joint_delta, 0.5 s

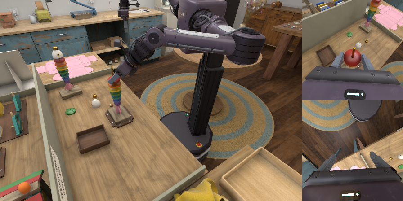R joints -35 138 50 109 -78 36 146, 460 -219 308, 1 -1 -100, -1 100 -1, 110. L joints 51 95 -47 124 -47 -4 -80, 521 340 241, 66 -24 -71, -34 -94 0, 55. Torso joints 721. Camera 433 1018 626, -10 -78 -61, -99 12 0

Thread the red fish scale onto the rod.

L500499500500500499500512
